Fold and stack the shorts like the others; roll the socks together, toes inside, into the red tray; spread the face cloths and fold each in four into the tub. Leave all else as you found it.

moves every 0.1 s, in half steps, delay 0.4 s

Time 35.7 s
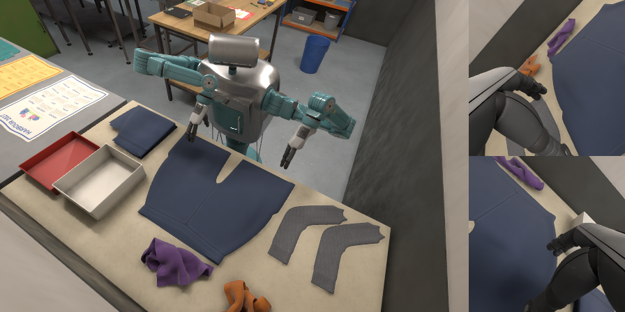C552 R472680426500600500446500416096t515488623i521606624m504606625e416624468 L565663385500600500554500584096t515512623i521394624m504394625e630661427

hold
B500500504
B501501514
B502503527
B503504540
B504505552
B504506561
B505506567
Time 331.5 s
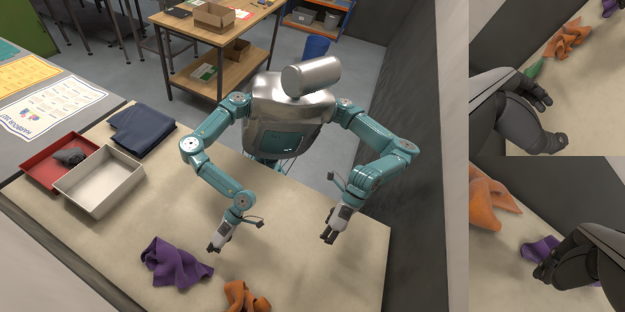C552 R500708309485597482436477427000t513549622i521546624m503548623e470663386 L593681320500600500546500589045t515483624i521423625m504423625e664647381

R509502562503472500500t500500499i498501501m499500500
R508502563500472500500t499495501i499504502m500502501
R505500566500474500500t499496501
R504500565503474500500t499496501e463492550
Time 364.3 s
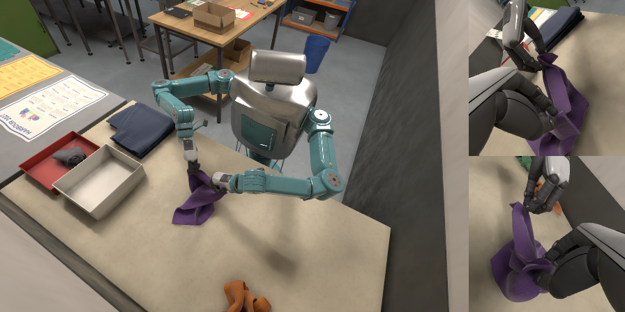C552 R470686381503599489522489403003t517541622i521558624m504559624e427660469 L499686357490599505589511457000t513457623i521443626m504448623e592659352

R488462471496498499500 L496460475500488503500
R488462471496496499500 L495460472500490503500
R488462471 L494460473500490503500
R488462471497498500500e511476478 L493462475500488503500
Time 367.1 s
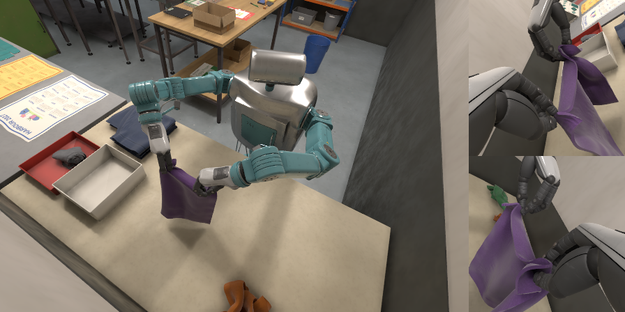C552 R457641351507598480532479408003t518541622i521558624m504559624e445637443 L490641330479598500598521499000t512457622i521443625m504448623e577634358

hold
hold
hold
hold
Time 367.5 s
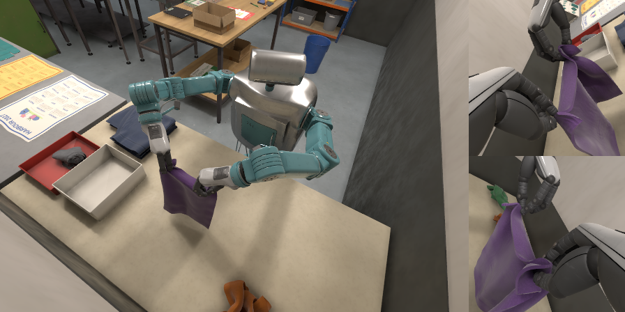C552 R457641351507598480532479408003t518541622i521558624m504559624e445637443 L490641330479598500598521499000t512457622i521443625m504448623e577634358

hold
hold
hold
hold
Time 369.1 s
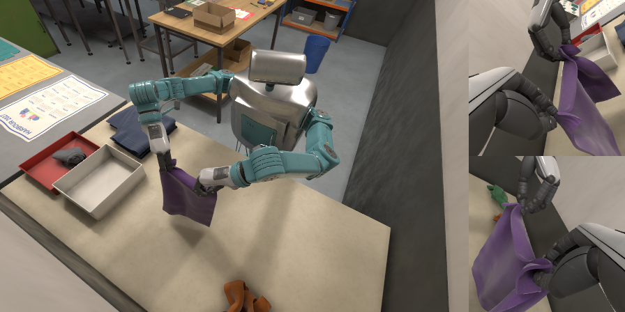C552 R457641351507598480532479408003t518541622i521558624m504559624e445637443 L490641330479598500598521499000t512457622i521443625m504448623e577634358

hold
hold
hold
hold
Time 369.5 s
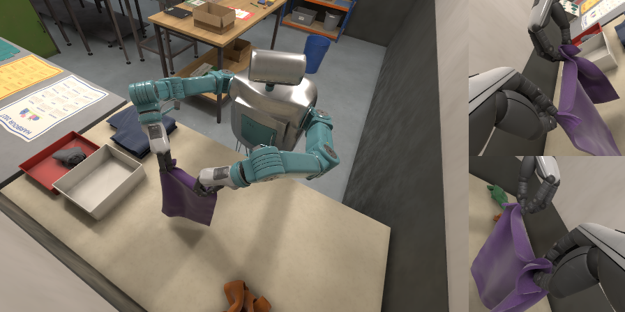C552 R457641351507598480532479408003t518541622i521558624m504559624e445637443 L490641330479598500598521499000t512457622i521443625m504448623e577634358

hold
hold
hold
hold
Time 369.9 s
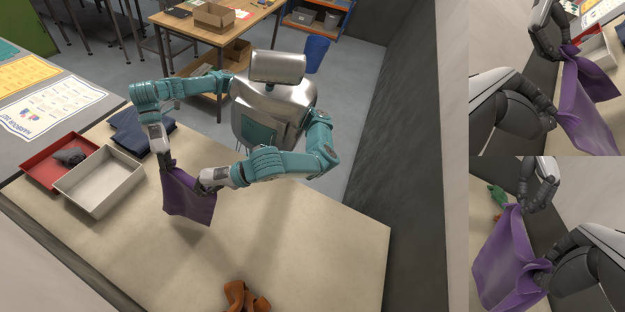C552 R457641351507598480532479408003t518541622i521558624m504559624e445637443 L490641330479598500598521499000t512457622i521443625m504448623e577634358

hold
hold
hold
hold
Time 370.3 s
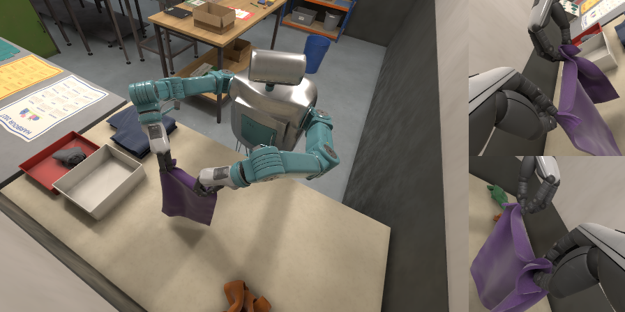C552 R457641351507598480532479408003t518541622i521558624m504559624e445637443 L490641330479598500598521499000t512457622i521443625m504448623e577634358

hold
hold
hold
hold
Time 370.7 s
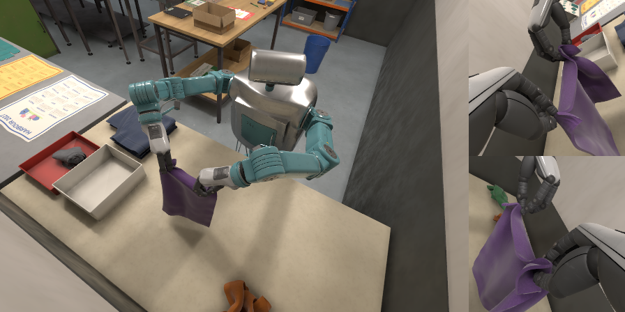C552 R457641351507598480532479408003t518541622i521558624m504559624e445637443 L490641330479598500598521499000t512457622i521443625m504448623e577634358

R497500500500498500500 L499498501
R495500503 L495496503
R488502508501496501500 L488492508500500503500
R482504511501494501500 L482490514
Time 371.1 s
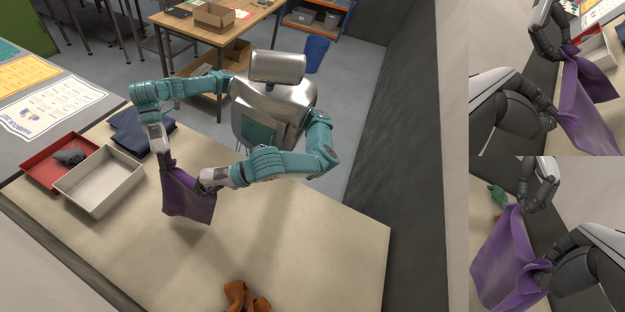C552 R457641351507598480532479408003t518541622i521558624m504559624e445637443 L490641330479598500598521499000t512457622i521443625m504448623e577634358

R480506514501494501500 L477488517499500504500
R477508517503492503500 L473486519500500506500
R477510517504490501500 L474488520500500506500
R477514517504490501500 L474490520500500506500
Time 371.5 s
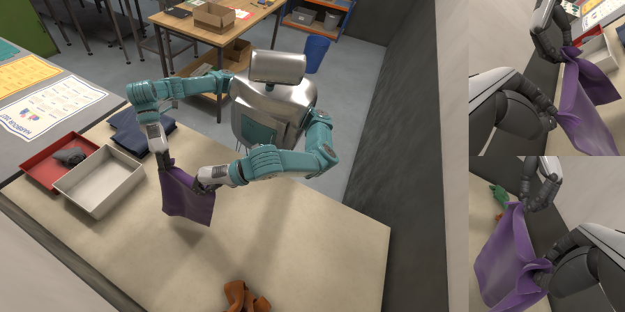C552 R456642352507598481534480408003t518541622i521558624m504559624e445637443 L488640331478598500598522499000t512457622i521443625m504448623e576633359

R480520517506486502500 L478492518501500508500
R485526514507484504500 L483496517499500510500
R498528506506484502500 L498504509500502506500
R510530498504484504500 L510510501500504503500
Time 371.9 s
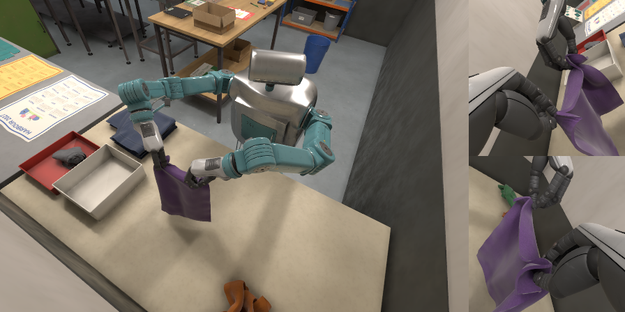C552 R450644356507598484541483410003t518541622i521558624m504559624e443638444 L482638336474597500597526499000t512457622i521443625m504448623e573632360

R519528493504486504500 L518516495500506500500
R525526490504490504500 L525522490500504497500
R526524489503492503500 L526524489501504496500
R526522489503492503500 L526524489
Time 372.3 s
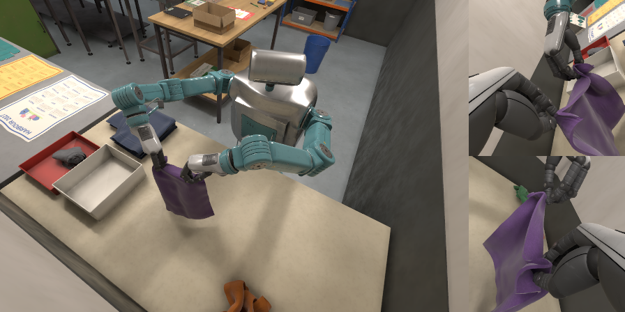C552 R449650358506599489551487415003t518541622i521558624m504559624e444640443 L481638338470595501595530498000t512457622i521443626m504448623e575635359

R525522490503492503500 L526526489500504497500e528512490
R525522490503492500500e509504490 L526526489
R525524493503490500500e508504491 L525528490500504497500
R524524494503492503500 L525530493500504497500
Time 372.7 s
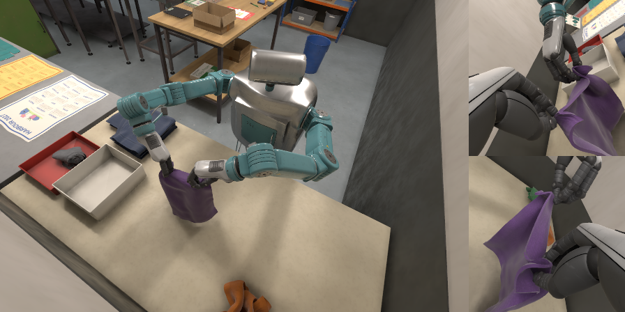C552 R455655356505600492557491419003t518541622i521558624m504559624e446642439 L486643336472596502596528495000t512457622i521443626m504448623e579638356

R522528496503494503500 L524532494500504497500
R521530497501494501500 L523532499500504497500
R520530502501494501500 L523534501500506497500
R519528506501496501500 L521534503500506497500
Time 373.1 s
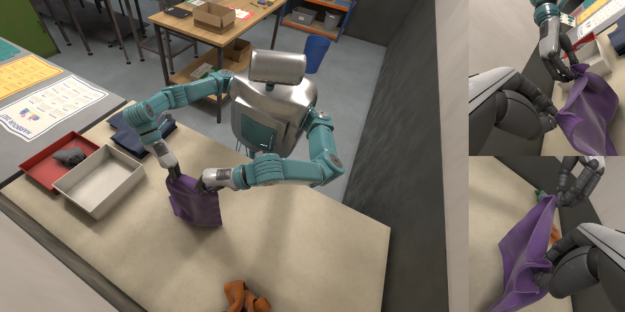C552 R459660354505600494562492422003t518541622i521558624m504559624e448642438 L491648334473596502596527492000t512457622i521443626m504448623e584640355

R520528507501496501500 L522534506501506496500
R519526509 L520532507
R518526510501496501500 L520532507500504497500
R518526510 L520534507500506497500
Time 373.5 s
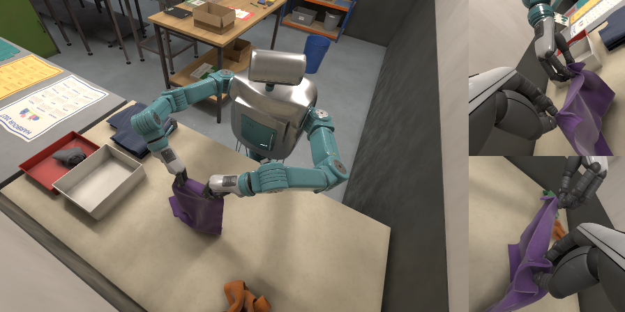C552 R464666354503600496565495425003t518541622i521558624m504559624e447647438 L496656334475597503596525488000t512457622i521443626m504448623e590646353

R518528510 L519534509500506497500
R516526512501498501500 L518532510500504497500
R513524512501496501500 L518530510500504497500
R512520511 L516526509
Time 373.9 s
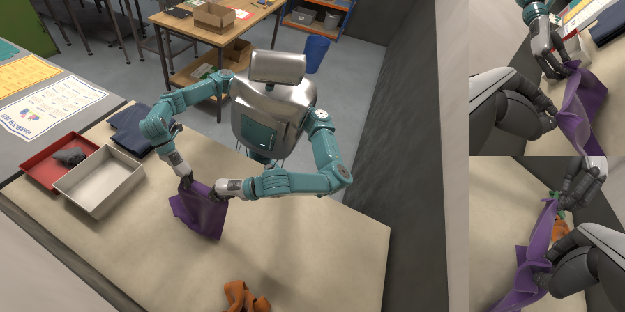C552 R468671356502600496567496426003t518541622i521558624m504559624e445650439 L500662336477597503596523486000t512457622i521443626m504448623e594650352

R509514508501498499500 L510518506500502500500
R506508505 L506510502500502500500
R501504501 L501506501
hold
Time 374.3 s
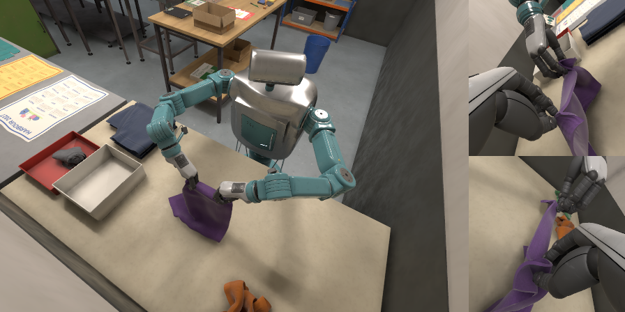C552 R471677358502600497568497427003t518541622i521558624m504559624e443654441 L504669338479598504596521483000t512457622i521443626m504448623e598654351

hold
hold
hold
hold
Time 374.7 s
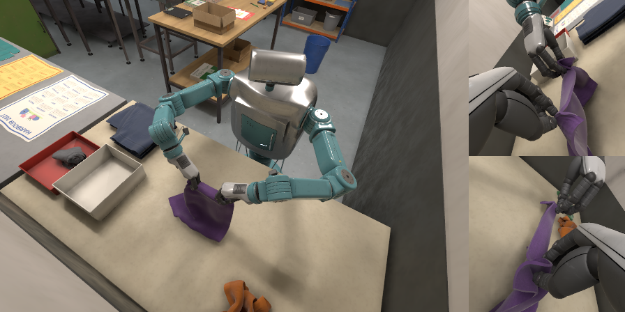C552 R472678359503600498569497427003t518541622i521558624m504559624e443656441 L505671338479598504596522482000t512457622i521443626m504448623e600656351

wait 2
R500498500 L501496501e503490500
R501494501 L501492501
R500490503 L501484501
R500486503 L501478501
R502482504 L500472503499500499500
R504480504 L502470504
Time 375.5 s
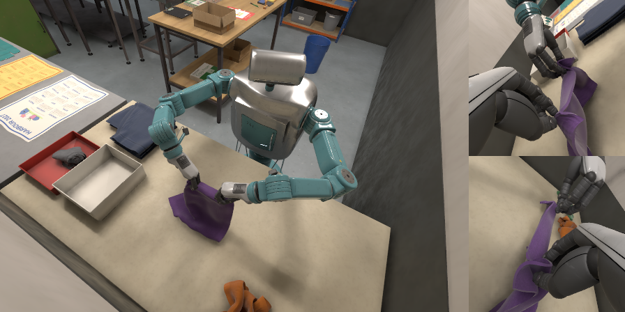C552 R472678359503600498569497427003t518541622i521558624m504559624e443656441 L505671339479598504596521482000t512457622i521443626m504448623e600655351

R504480504e499484504 L503470505
R505480507 L503470505
R505480510 L503470508
R506482511499498501500 L505470510
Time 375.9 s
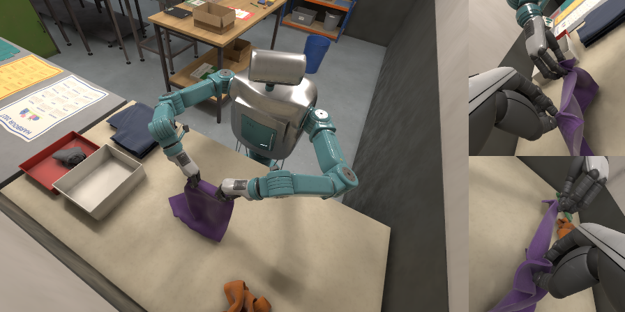C552 R473675360502600498569497427003t518541622i521558624m504559624e443655441 L505666339479598504596521482000t512457622i521443626m504448623e600652351

R508484512 L506470514500500497500
R509486514 L508472515
R511488518 L510476519500502497500
R512490519 L511480521500504497500
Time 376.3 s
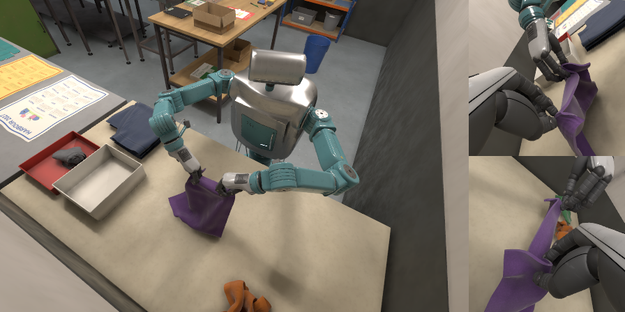C552 R474671361502600497569497427003t518541622i521558624m504559624e443652442 L505660341479598504596521482000t512457622i521443626m504448623e599649352

R514492523 L513482522500504497500
R516494525 L514484523500504497500
R516496525 L516490525498504496500
R516500525501498499500 L517498526498504496500e517490502
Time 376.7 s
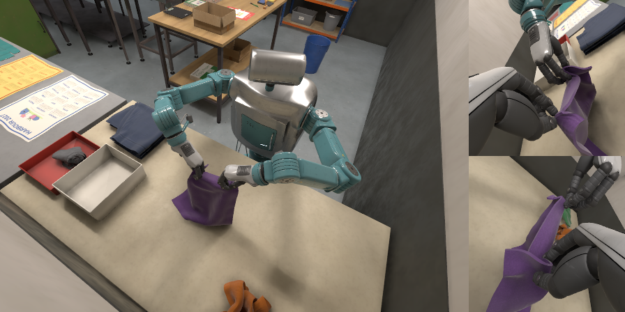C552 R477667365502600497569497428003t518541622i521558624m504559624e441651444 L508654345482598504596519480000t512457622i521443626m504448623e599646352

R514504526501496499500 L517506523498504496500
R513508525 L515512522501504496500
R510510519500496500500 L514516518501502496500
R506510514 L511516515500502497500
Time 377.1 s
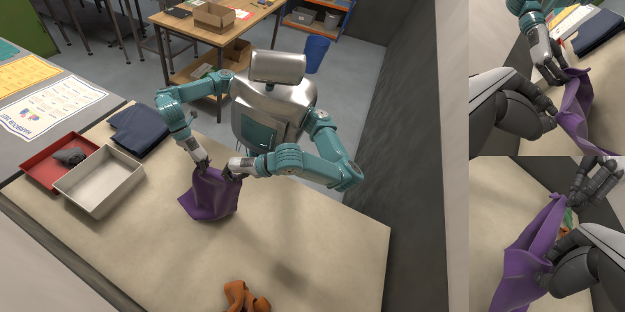C552 R480666370502600497569496428003t518541622i521558624m504559624e439651446 L511652350484599503596516477000t512457622i521443626m504448623e602644352

R505508510501498501500 L506512508
R503506505 L504508504
R500504503
hold
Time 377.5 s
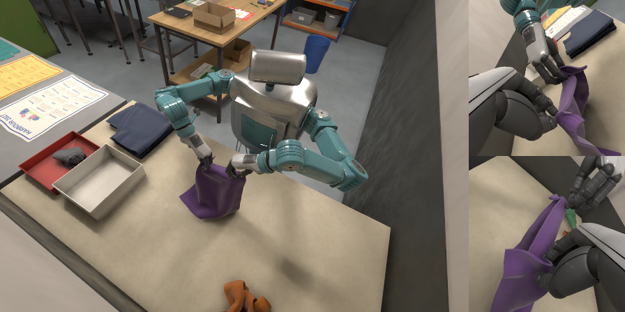C552 R482668374502600497571496430003t518541622i521558624m504559624e437653448 L514655354486599503596514476000t513457622i521443626m504448623e604645352

hold
hold
hold
hold
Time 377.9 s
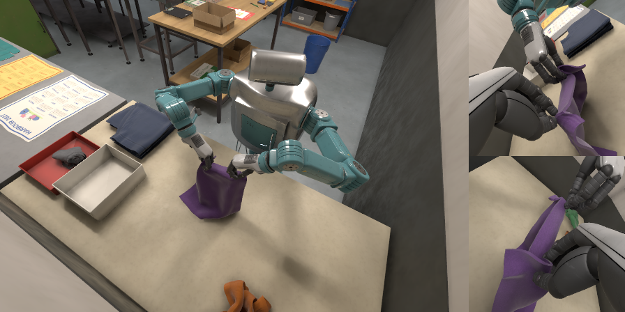C552 R483669375502600498571497430003t518541622i521558624m504559624e437653449 L514656355487599503596514475000t513457622i521443626m504448623e605646352

Rm501496499
Lt501503503i501502501m500501502
hold
Li500503501m500502502
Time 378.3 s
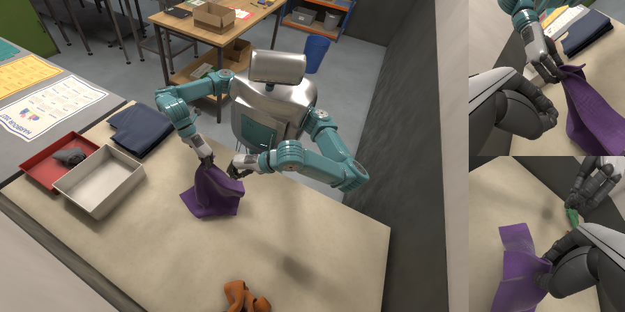C552 R483669375502600498571497430003t518541622i521558624m504559624e437653449 L514656355487599503596514475000t514454621i521447624m504447623e605646352

Rm500495498 Lt501497499i499504499m500501500
hold
Lt501496499i500504498m500501499
Lt501496499
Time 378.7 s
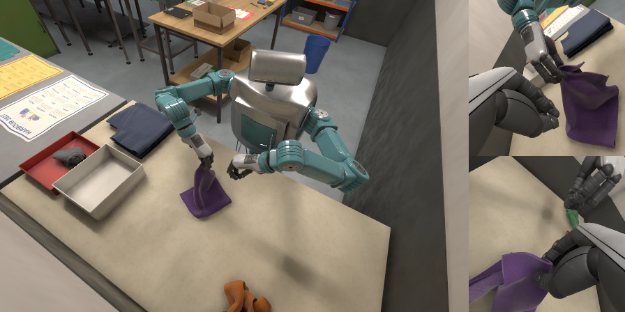C552 R483669375502600498571497430003t518541622i521558624m504559624e437653449 L514656355487599503596514475000t514458624i522447626m504448625e605646352

hold
hold
hold
hold
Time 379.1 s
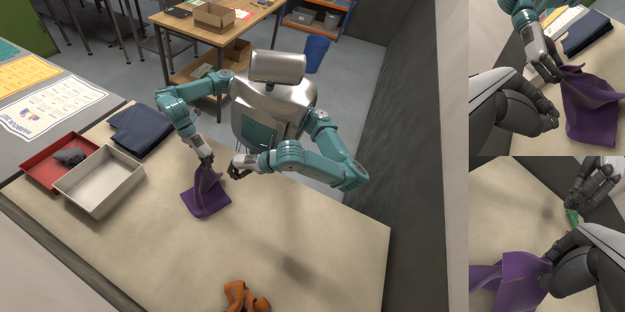C552 R483669375502600498571497430003t518541622i521558624m504559624e437653449 L514656355487599503596514475000t514457624i521448625m504448625e605646352

hold
hold
hold
hold
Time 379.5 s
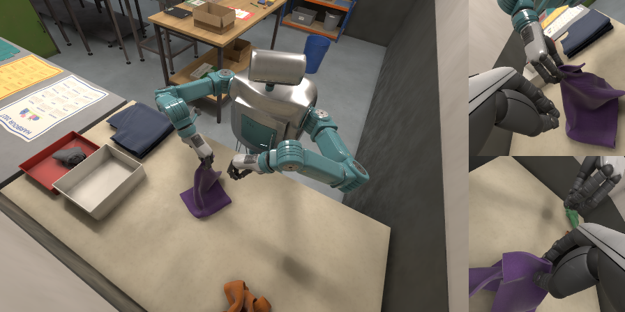C552 R483669375502600498571497430003t518541622i521558624m504559624e437653449 L514656355487599503596514475000t514457624i522448625m504448625e605646352

hold
hold
hold
hold
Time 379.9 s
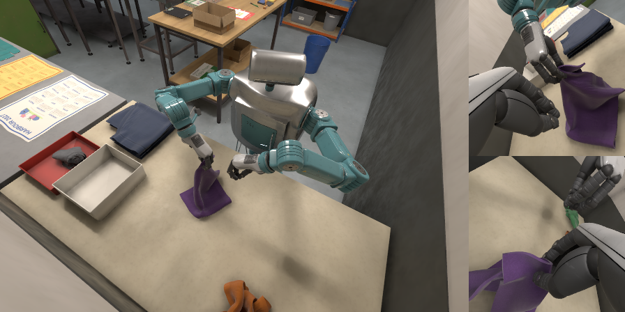C552 R483669375502600498571497430003t518541622i521558624m504559624e437653449 L514656355487599503596514475000t514457624i522448625m504448625e605646352

Lt501497499
hold
hold
Li500503499
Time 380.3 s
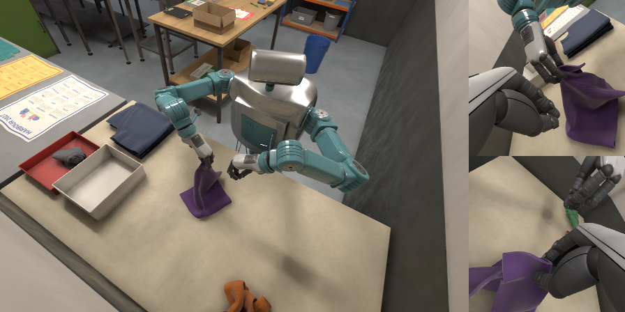C552 R483669375502600498571497430003t518541622i521558624m504559624e437653449 L514656355487599503596514475000t514457624i522448625m504448625e605646352

L501502499
R500496500499502499500 L501502499501498499500
R499492499499506499500 L503504497504496498500t501498499i499502499
R497486497499510499500 L504506493507494498500t501501500i500499500m500498500
R497482497499514499500 L508508488511490499500t501505500i500496500m500496500
R497480497496516499500 L509510487513488498500t500510500i500491500m500492500
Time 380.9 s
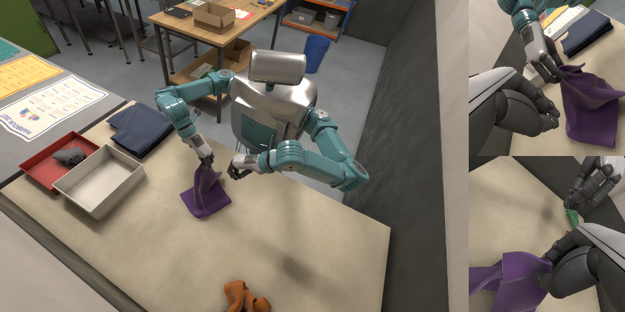C552 R483669375502600498571497430003t518541622i521558624m504559624e437653449 L514656355487599504596514475000t514457624i522448626m504448625e605646352

R494478498496518499500e495482509 L508510488514486499500t500506500i499495500m500496500
R494476498497518497500e495480512 L508512488514486499500t500509500i499492500m500492500
R494476498497518497500 L508512488513488498500t501504500i499497500m500496500
R494476498497518497500 L508512488514488496500t501507501i500493500m500492501
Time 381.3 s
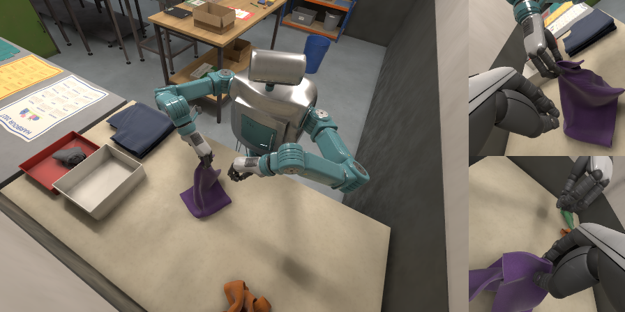C552 R482666375503600496566496425003t518541622i521558624m504559624e436652450 L515657353488599508597514481000t515458624i522447626m504447625e606647352

R494478498497518497500 L506512490515486498500t500503500i500497500m500496500
R494478498496520499500 L505512488514486499500t500507500i500493500m500493500
R494476498496520499500 L504512490514486499500t500503500i500497500m500497500
R494476498499518499500i500490496 L505514491513486498500t500507500i500493500m500493500
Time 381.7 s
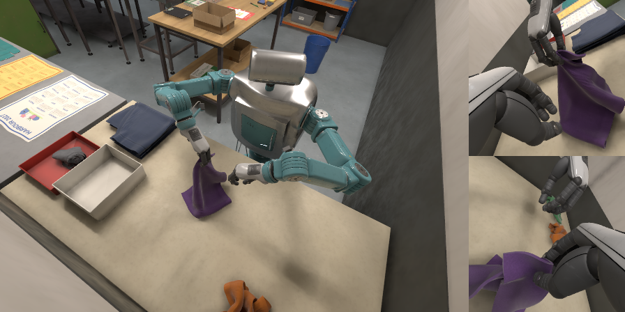C552 R481661374503600493554492416003t518541622i521558624m504559624e435648452 L517660351488598518599514493015t515468624i521438625m504438625e609649352

R494478498499518499500 L505514491513486498500t500503500i500497500m500497500
R494478498496518499500 L502512491515488498500t500507500i500493500m500493500
R494480498496518499500 L501512493515488498500t500503500i500497500m500498500
R494480498497518497500 L501512493513486498500t500508500i500493500m500493500
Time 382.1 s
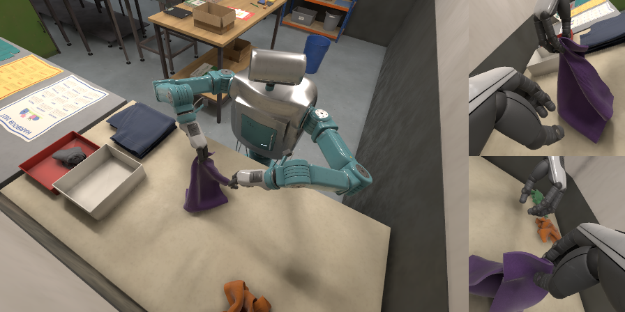C552 R480656373504599490542489410003t517541622i521558624m504559625e435645453 L518662349487595527599513504027t515474624i521432625m504432625e611651352

R496478499497520497500 L501512493514486499500t500503500i500497500m500497500
R494478498496522499500 L500514494519484503500t500506500i500495500m500494500
R493478499497524500500 L500516494520480507500t500503500m500498500
R494478498497526500500 L500514494520478510500t500504500i500497500m500497500
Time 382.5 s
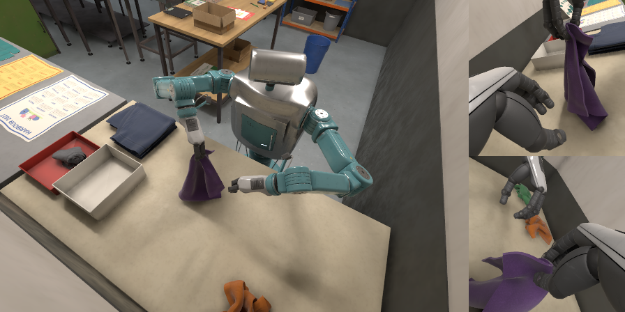C552 R478651372503599487529487405003t517541622i521558624m504559625e435642454 L519665348485592536598510515038t515479624i521426625m504426625e613652353

R494476498496528502500 L500514494522478511500t500503500i500497500m500498500
R493478499496528502500 L500516494522478511500i500498500
R493478499496528502500 L501516496523478510500t500502500i500498500m500498500
R493478499497528500500e510472501 L500516497523478510500e532512509
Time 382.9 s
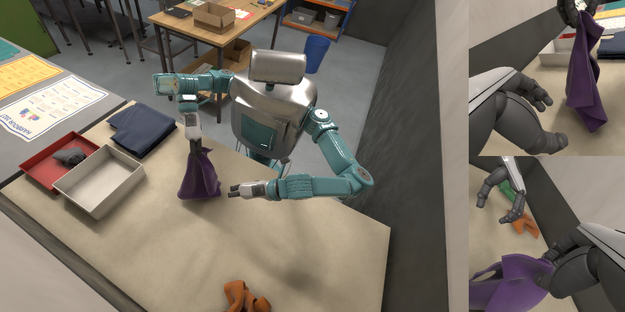C552 R477647372502599485515485402003t517541622i521558624m504559625e436639454 L518668347479587544596509527048t515484624i521422626m504421625e615655353

R493478499497526500500 L498516496522478511500
R493478499496526502500i499490497 L497516497522476511500i500499500m500499500
R494478498496528502500 L496518499523476510500t501502500i500499500m500499500
R493478499496528502500 L497518500523478510500m500499500
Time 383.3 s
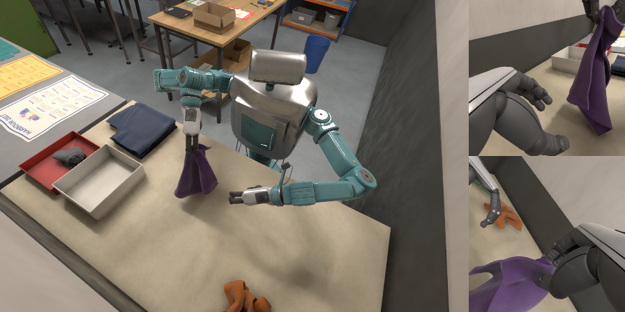C552 R475642372498598482492482402003t516541622i521558624m504560625e438633454 L518671346463576554588511546053t515487624i521419626m504419625e623660355

R493480499496528502500t502513495i499490496 L496518499522478511500i500498500m500498500
R490480499496528499500t502514495 L494516500522478511500t500501500
R490480499497526500500 L494516500522478511500t500501500
R493482499497524500500 L494516500519480509500
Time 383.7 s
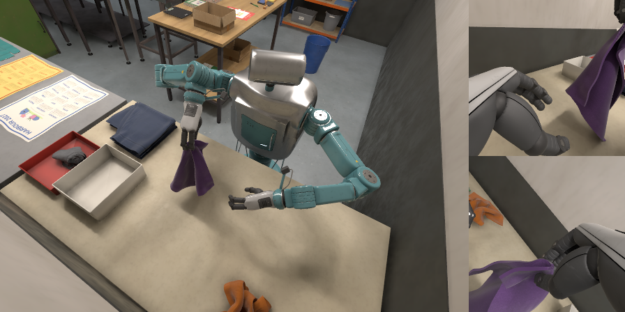C552 R474638371494598480475480405003t515540622i521557624m504560625e440629453 L517673346449564557579509560055t515488624i521418626m504418625e627662356

R496486499496520502500 L496514502515484508500
R497492500499512501500m500493497 L496508502509490505500
R497496500500506500500 L496504502506494502500
hold
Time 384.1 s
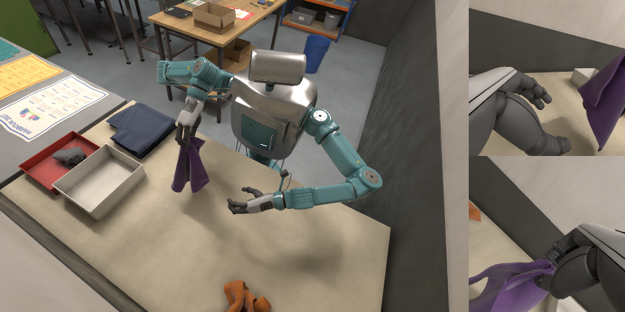C552 R472634371490597480457477413003t515540622i521557624m504560625e443625451 L515676346435550558568504573058t515490624i521416626m504416625e631665358

hold
hold
hold
hold
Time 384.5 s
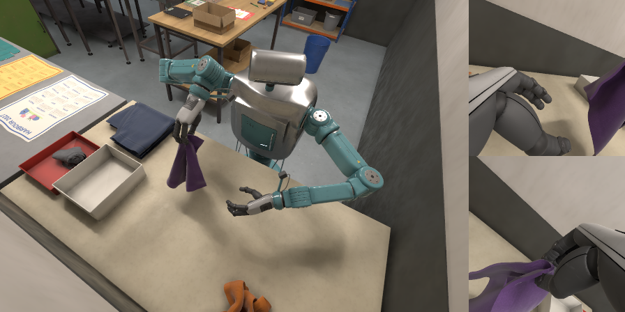C552 R471632371487597479448476418003t514540622i521557624m504560625e446623450 L514678346429543555561500579059t515490624i521416626m504416625e633665359

hold
hold
hold
hold
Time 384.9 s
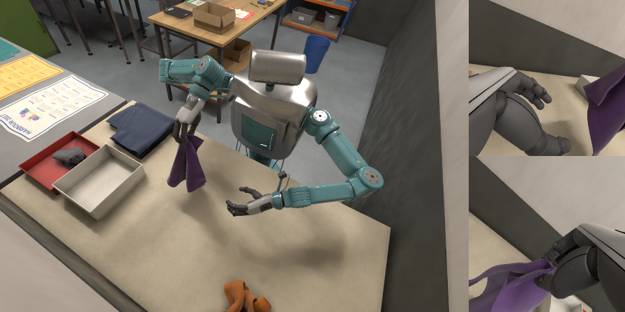C552 R471631371487597479448476418003t514540622i521557624m504560625e446623450 L514678346429543555561500579059t515490624i521416626m504416625e633665359

hold
hold
hold
hold
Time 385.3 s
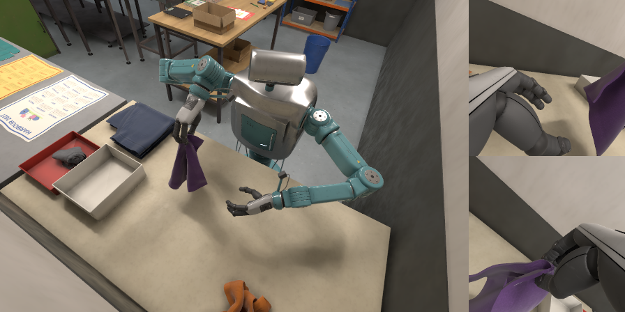C552 R471631371487597479448476418003t514540622i521557624m504560625e446623450 L514678346429543555561500579059t515490624i521416626m504416625e633665359

hold
hold
hold
hold
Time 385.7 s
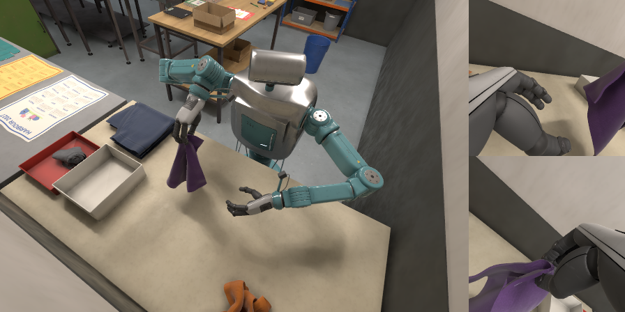C552 R471631371487597479448476418003t514540622i521557624m504560625e446623450 L514678346429543555561500579059t515490624i521416626m504416625e633665359

hold
hold
hold
hold
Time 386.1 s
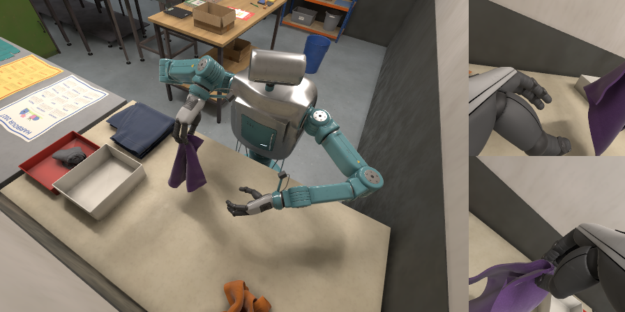C552 R471631371487597479448476418003t514540622i521557624m504560625e446623450 L514678346429543555561500579059t515490624i521416626m504416625e633665359

hold
hold
hold
hold
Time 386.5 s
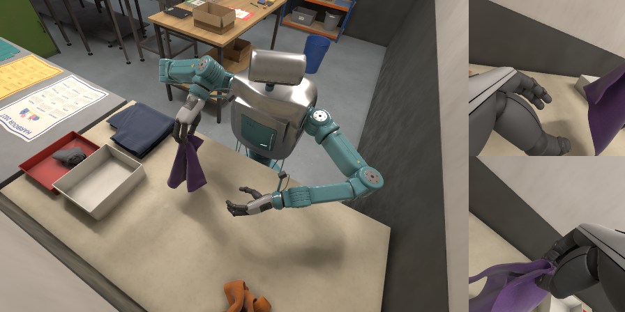C552 R471631371487597479448476418003t514540622i521557624m504560625e446623450 L514678346429543555561500579059t515490624i521416626m504416625e633665359

hold
hold
hold
hold
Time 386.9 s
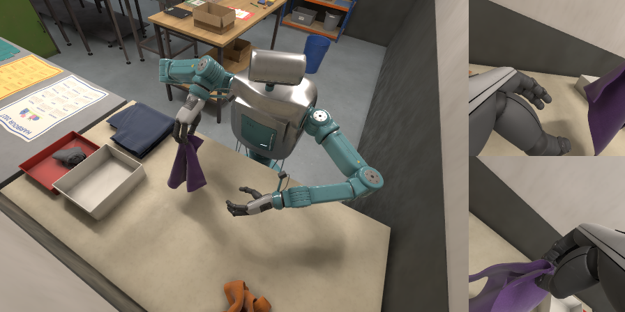C552 R471631371487597479448476418003t514540622i521557624m504560625e446623450 L514678346429543555561500579059t515490624i521416626m504416625e633665359

hold
hold
hold
hold
